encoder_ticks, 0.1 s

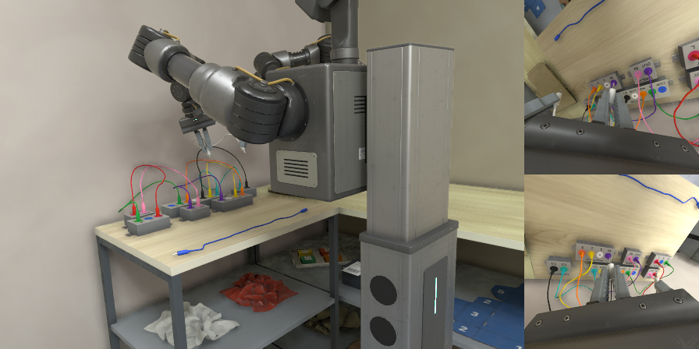R joints 123 21 -115 97 -54 25 143, 569 -99 244, 12 28 -95, -50 85 18, 10. L joints 116 9 -111 75 -61 37 127, 597 36 242, -1 -30 -95, 60 76 -25, 10. Torso joints 679. Base. Camera -517 761 380, 74 -64 -18, -66 -75 -5
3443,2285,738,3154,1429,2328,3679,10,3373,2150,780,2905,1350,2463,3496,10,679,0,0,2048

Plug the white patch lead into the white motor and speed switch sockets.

3429,2273,739,3136,1441,2268,3704,0,3364,2136,767,2868,1387,2385,3563,0,678,0,0,2048
